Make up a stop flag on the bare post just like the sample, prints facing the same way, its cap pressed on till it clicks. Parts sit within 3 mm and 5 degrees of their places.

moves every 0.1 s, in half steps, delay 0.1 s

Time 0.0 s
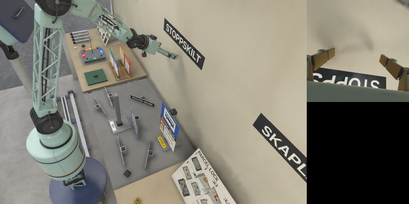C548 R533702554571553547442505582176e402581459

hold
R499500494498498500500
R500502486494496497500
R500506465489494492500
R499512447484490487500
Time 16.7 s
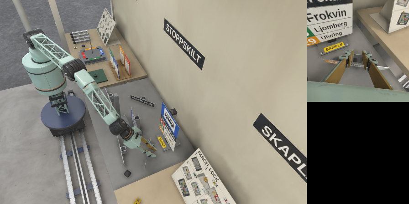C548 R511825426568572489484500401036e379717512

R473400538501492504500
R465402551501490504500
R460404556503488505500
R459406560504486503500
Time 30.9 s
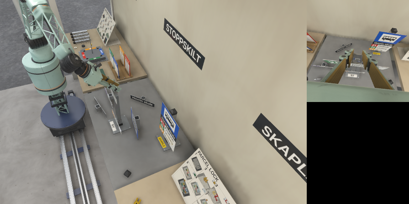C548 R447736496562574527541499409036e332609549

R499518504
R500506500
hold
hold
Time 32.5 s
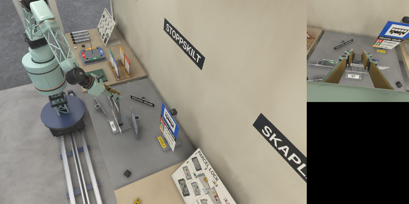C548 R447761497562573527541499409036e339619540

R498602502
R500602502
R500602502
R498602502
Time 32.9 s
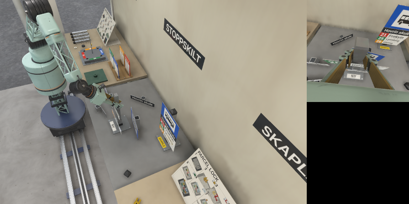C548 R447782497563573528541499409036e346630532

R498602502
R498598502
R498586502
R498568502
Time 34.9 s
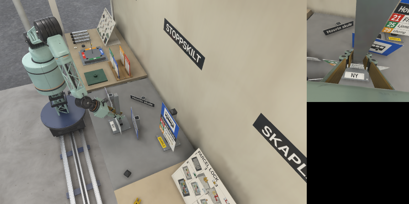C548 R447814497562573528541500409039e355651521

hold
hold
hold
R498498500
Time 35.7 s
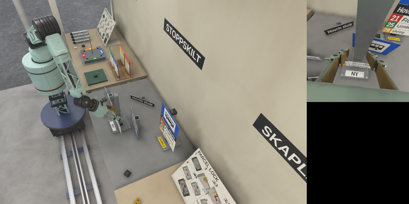C548 R443810496562574528541500409076e352647521

R437452475502512500500
R433466478502522500500
R434484482500532500500
R439496489500538502500
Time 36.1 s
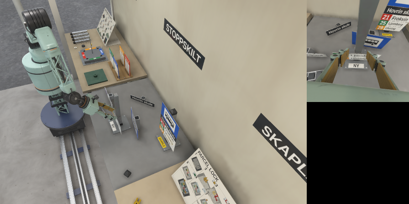C548 R430802491566573518527500404076e341637522

R446506495501540504500
R452508498502540502500
R459510505500538502500
R464510508499538504500
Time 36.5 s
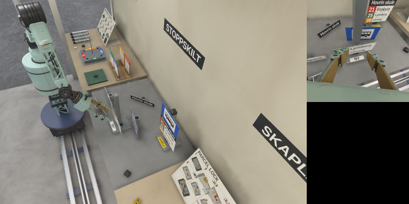C548 R420803490568573502502501400076e338632524

R472508511499538504500
R475506514500540502500
R478506519500540502500
R482506521499540504500
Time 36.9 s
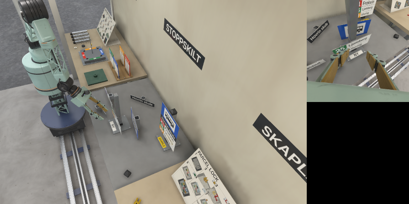C548 R414805493566573483474501403076e340628529

R484504524499540504500
R488502524500542502500
R491500527500542502500
R493502529500542502500
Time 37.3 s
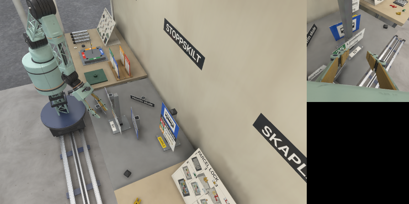C548 R410805498556574464445501417076e350626541

R495502530498542502500
R495502530497542504500
R496500532497542504500
R498502532500542502500
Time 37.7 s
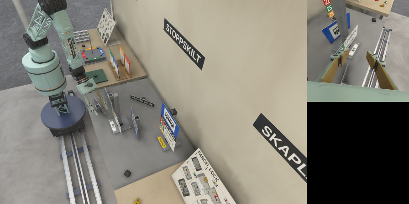C548 R409805503545574451426501433076e359625551

R498502532500542502500
R498502532498542502500
R500502535498542502500
R498504532500542502500
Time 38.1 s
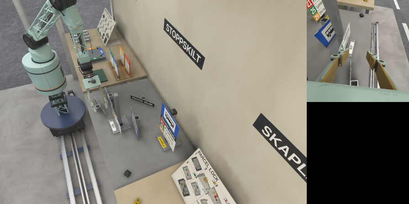C548 R407806511527575439408501461076e371625569

R499504530500542502500
R498506532500542502500
R500506533500542502500
R501506531500542502500
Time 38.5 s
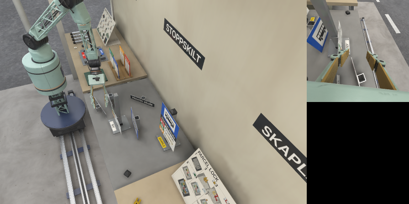C548 R406807516510575435401501485076e377627578

R501506531500540502500
R501506531500540502500
R498508532500542502500
R498508532500542500500
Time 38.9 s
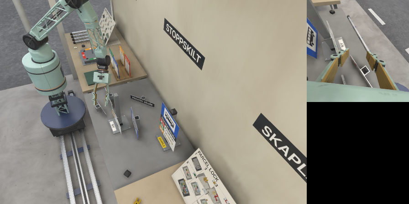C548 R406807522491575434401500514076e383630587

R496508532500542500500
R497508530500540500500
R498510532502540500500
R498510532502540500500
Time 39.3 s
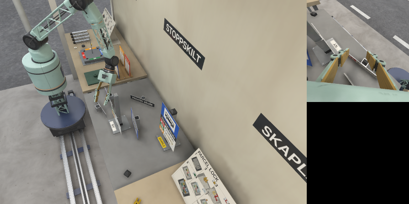C548 R405810530470575441411500546076e390636592

R498508532502542500500
R498512532500540500500
R497516530500540500500
R495520528500538500500
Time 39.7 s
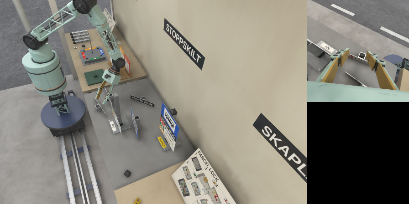C548 R405812537455575452428501569076e394641591

R491526519502532500500
R484530509502524500500
R482528501502516500500
R485526495
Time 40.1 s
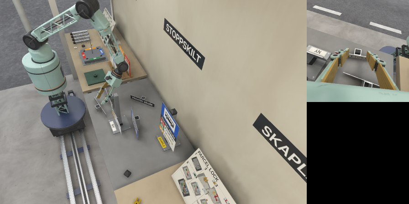C548 R402816540447575461441500581076e397647589

R491514494
hold
hold
R495506495
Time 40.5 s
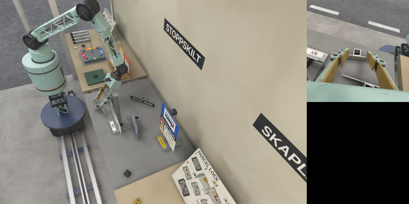C548 R401819539446575462442500582076e398649586

R488516490
R475532481
R467544478
R466548476
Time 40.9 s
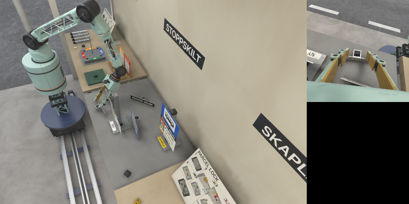C548 R396825536446575462442500582076e399653582

R469540478
R478530484
R486520489
R493510495
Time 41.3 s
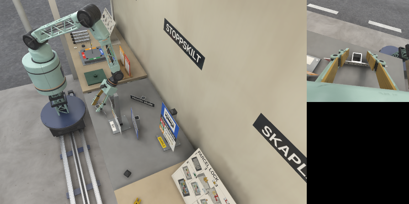C548 R391832532446575462442500582076e400657578

hold
hold
R500500500500500500460
R500500500500500500460
R500500500500500500460
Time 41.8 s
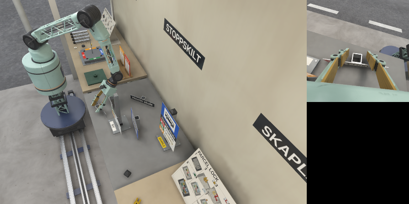C548 R391832532446575462442500582076e400657578

R500500500500500500460
R500500500500500500460
R500500500500500500460
R500500500500500500490
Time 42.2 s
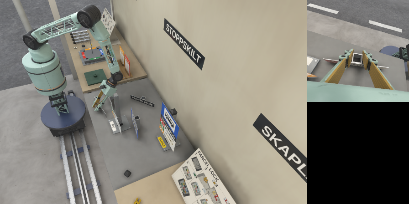C548 R391832532446575462442500582036e400657578

R500500500500500500490
R500500500500500500490
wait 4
R500488500
R500472500
R501446496500496500500
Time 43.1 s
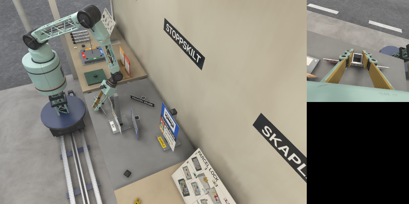C548 R391832532446575462442500582036e400657578

R499426492500490500500
R499410484500480500500
R500406476500470500500
R503412472500464502500
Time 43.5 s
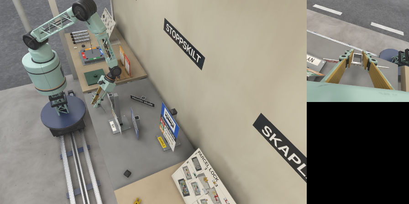C548 R391815529452576457434500575036e389639582

R505422470497462504500
R509432473497462504500
R513438474498460502500
R514442476498460500500
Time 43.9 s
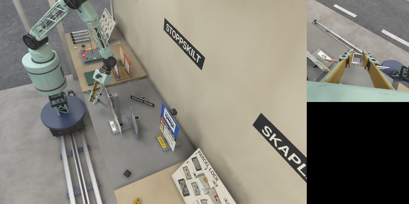C548 R392800524464576445416499554036e379625586

R516444478498460500500
R520446481500462500500
R522448481500462500500
R522450481500462500500
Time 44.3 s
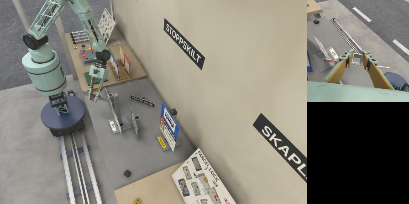C548 R395790520480576438405500531036e370616588

R523452484498460500500
R525452484498460500500
R525454484500460500500
R525456484500462500500
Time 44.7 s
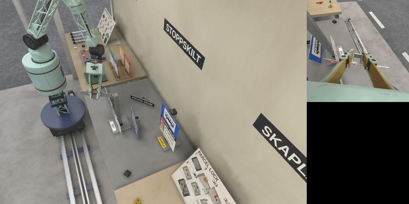C548 R401778516500575434400499500036e357605589

R527456484500462498500
R529456485500460498500
R527458486500460500500
R529458487500460498500
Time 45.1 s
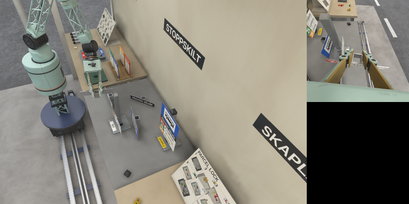C548 R406769512518575437404499472036e345598588

R531458485500460498500
R529458485500460498500
R529460487500460498500
R526464488500464498500
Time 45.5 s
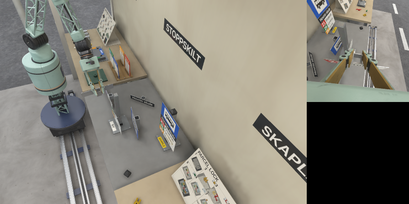C548 R412761510535575444416499446036e334593585

R524468490502468498500
R522472490500472498500
R518476491500476498500
R516482493500480498500
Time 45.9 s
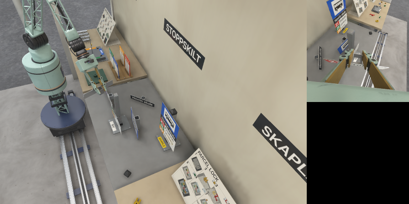C548 R417755508546576454430499429036e327591583

R516482493500480500500
R516482493500480500500
R515482495500482500500
R513486496500484498500
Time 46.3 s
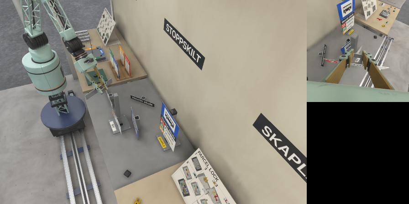C548 R420752506552576461440499420036e324590581

R513486496500484498500
R513484494500482498500
R513484494500482500500
R513486496500482500500
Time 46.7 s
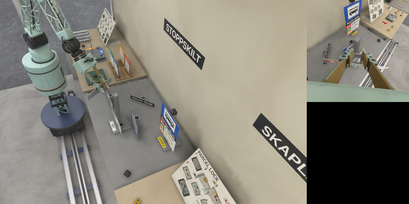C548 R423748505557575467450500413036e322590579

R513486496500484500500
R513486494500484500500
R513486494500482500500
R517484495500478498500
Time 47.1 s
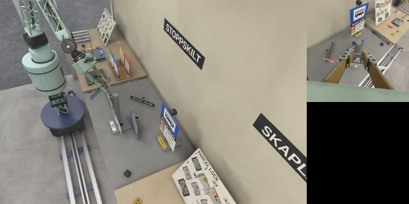C548 R425746504559576473459499409036e321590577

R517482495500476498500
R520478491500474498500
R524478492500470500500
R530476489500466500500
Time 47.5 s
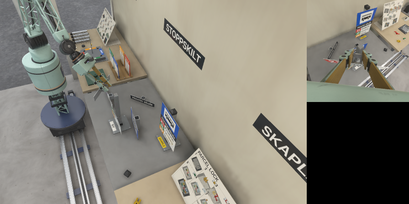C548 R429742503564575485477500403036e320591572

R533474487500462498500
R535472488500460498500
R535476488500458498500
R537480488500460498500
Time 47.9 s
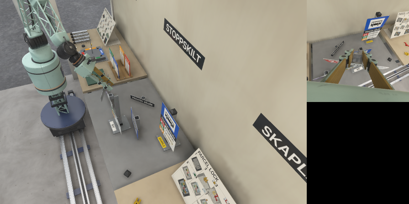C548 R435737500565576500500500400036e321594566

R537486488501462496500
R536492490501462496500
R532504491501466496500
R528518493500474498500
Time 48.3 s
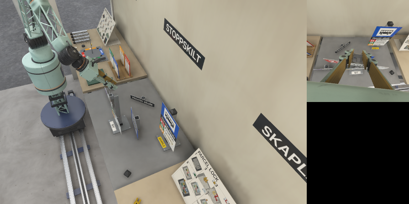C548 R442734498562576519529500404036e327602556

R519524495499484496500
R511528498499492496500
R502520500
R500510500
